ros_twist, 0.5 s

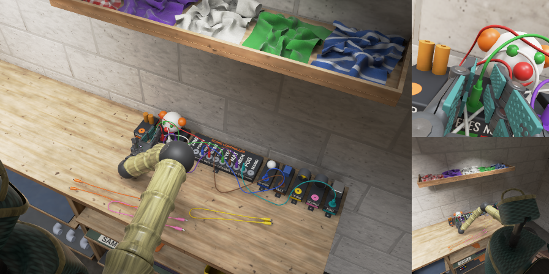R 947 81 916, 99 -11 1, -11 -99 -1, 21. Camera -117 -545 2249, 63 22 -75, 33 -95 0

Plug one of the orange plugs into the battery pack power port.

twist: {linear: {x: -0.052, y: 0.008, z: 0.012}, angular: {x: 0.04, y: 0.04, z: 0.04}}
gripper: {position: 0.021}
